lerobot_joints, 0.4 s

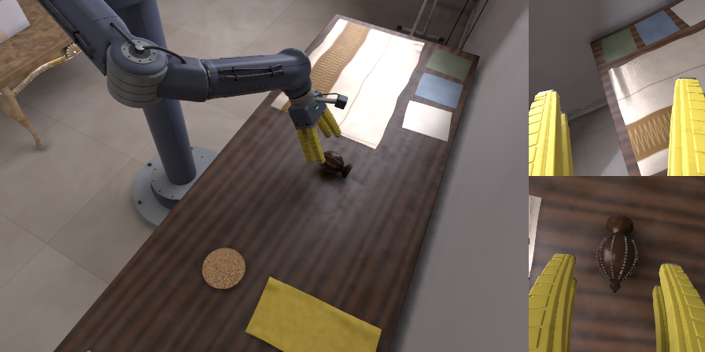R joints 75 11 -101 79 -154 73 53, 720 38 74, 52 10 -85, 19 -98 0, 86. L joints -35 59 53 110 -127 64 -33, 452 713 280, 82 7 -57, -6 -98 -20, 110. Camera 977 -545 778, -37 46 -81, 77 64 2
{"right_j1.pos": 75.0, "right_j2.pos": 10.6, "right_j3.pos": -100.5, "right_j4.pos": 79.3, "right_j5.pos": -154.1, "right_j6.pos": 72.9, "right_j7.pos": 52.6, "right_grip.pos": 78, "left_j1.pos": -35.1, "left_j2.pos": 58.6, "left_j3.pos": 52.5, "left_j4.pos": 109.6, "left_j5.pos": -126.6, "left_j6.pos": 63.7, "left_j7.pos": -33.0, "left_grip.pos": 100}

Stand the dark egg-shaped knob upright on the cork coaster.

{"right_j1.pos": 70.7, "right_j2.pos": 6.9, "right_j3.pos": -99.3, "right_j4.pos": 67.5, "right_j5.pos": -153.0, "right_j6.pos": 66.0, "right_j7.pos": 49.4, "right_grip.pos": 42, "left_j1.pos": -35.2, "left_j2.pos": 58.6, "left_j3.pos": 52.5, "left_j4.pos": 109.6, "left_j5.pos": -126.6, "left_j6.pos": 63.7, "left_j7.pos": -33.0, "left_grip.pos": 100}
